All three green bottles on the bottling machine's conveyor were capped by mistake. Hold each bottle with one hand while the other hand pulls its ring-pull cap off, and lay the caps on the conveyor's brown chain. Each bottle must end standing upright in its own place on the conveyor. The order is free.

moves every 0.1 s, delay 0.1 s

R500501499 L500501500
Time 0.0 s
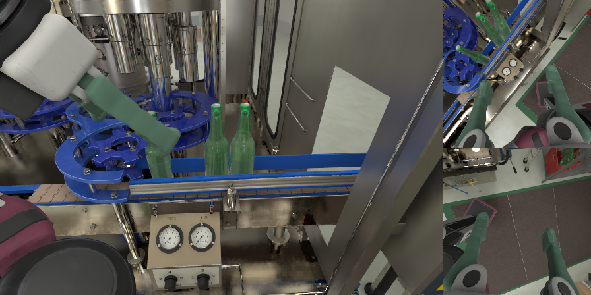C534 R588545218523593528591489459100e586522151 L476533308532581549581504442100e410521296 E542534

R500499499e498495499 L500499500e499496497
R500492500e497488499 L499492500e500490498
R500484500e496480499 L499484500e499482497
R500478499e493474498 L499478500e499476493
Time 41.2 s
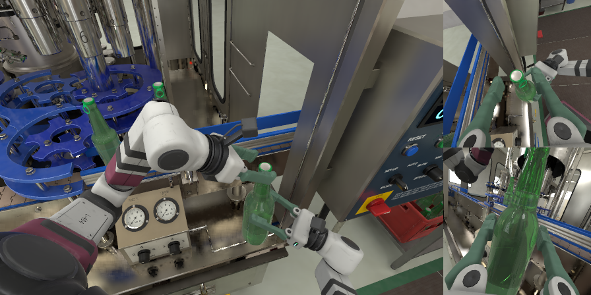C543 R523626333415481549550501587074e557611255 L522591332573559534542500409050e440602312 E529543

L508507502
hold
hold
L498499498501500500481
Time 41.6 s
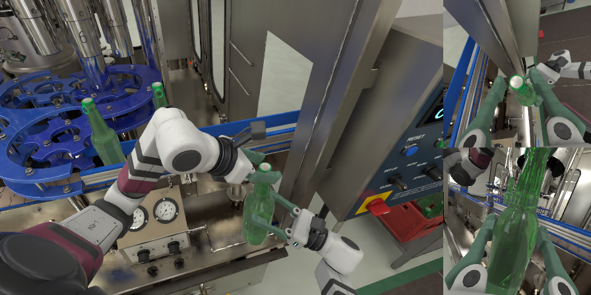C543 R523626333415481549549501587074e556611255 L525594333573559534542500409044e445606310 E529543

hold
hold
hold
hold
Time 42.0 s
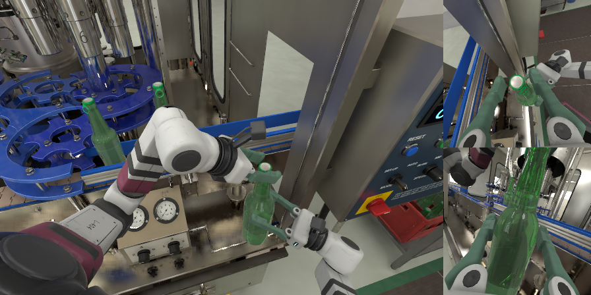C543 R523626333415481549549501587074e556611255 L525593333573559534542500409043e445606310 E529543

hold
hold
L500501498500500499495
L500501498
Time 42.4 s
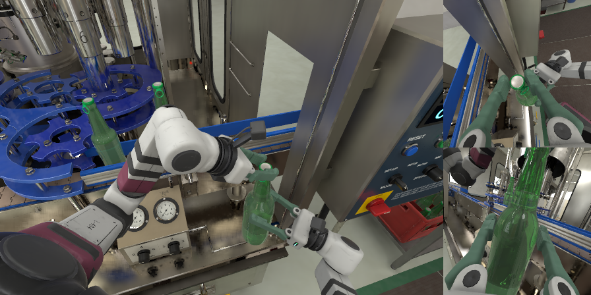C543 R523626333415480549549500587074e556611255 L525593333573559534542500409028e445606310 E529543

hold
hold
hold
L500495498
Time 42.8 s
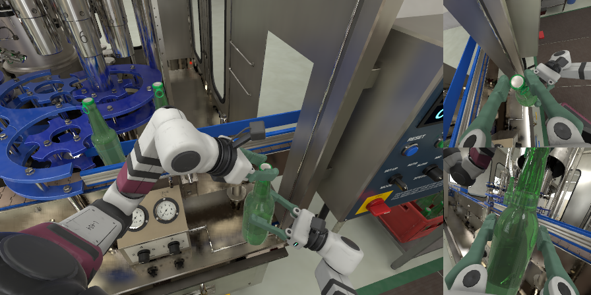C543 R523626333415481549549500587074e556611255 L525593333574558534542500409028e444606310 E529543

L499489498
L498483498
L498481499500499500500
L497482505499497500500
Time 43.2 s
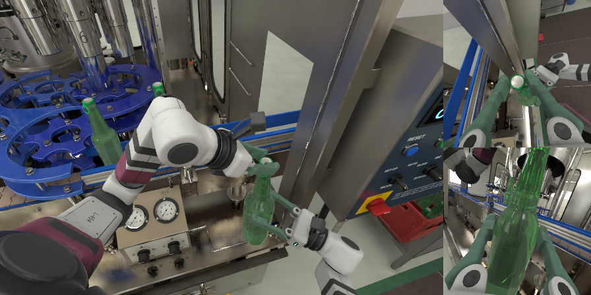C543 R523626333415481549550501587074e556611255 L525588333573558534543500410028e444602313 E529543

L496486512497495501500
L495493523495491501500
L493500532493487501500
L492506537492485501500
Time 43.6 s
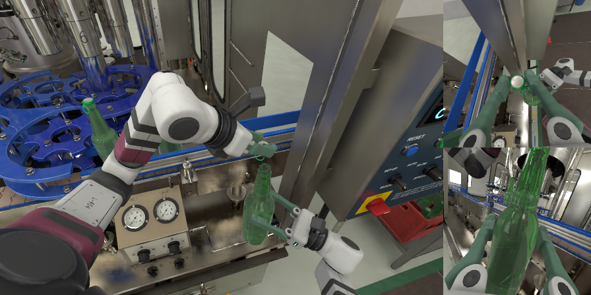C543 R523626333415481549550501587074e556611255 L523583342569562538552495415028e445594320 E529543

L491510539491484501500
L490513539491484502500
L489515537491484502500
L489516536491484501500
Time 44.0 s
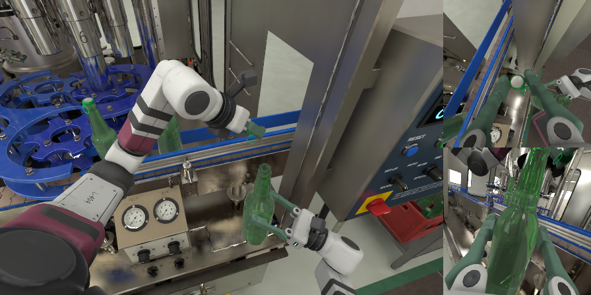C543 R523626333415481549550501587074e556611255 L519587359558569543570485430028e446591322 E529543

L489518535491484501500
L488519534492484501500
L487519534492483502500
L487519533492483502500
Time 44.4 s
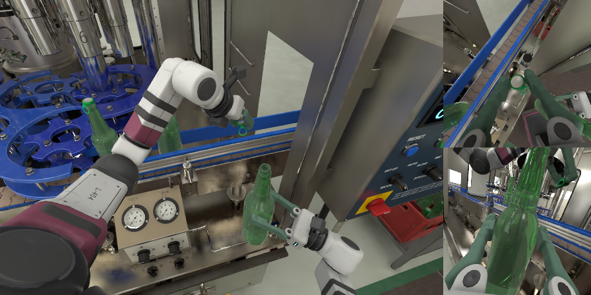C543 R523626333415481549550501587074e556611255 L514595376546577545585477452028e448589323 E529543

L487519531493483501500
L486520530493483501500
L485521528493483501500
L485520527494483501500
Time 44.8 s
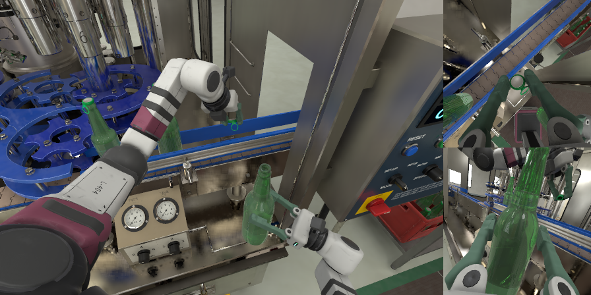C543 R523626333415481549550501587074e556611255 L508604390533583544594475478028e453586326 E529543

L484520526495483502500
L484519523496483502500
L486517518497485501500
L489517513498488501500
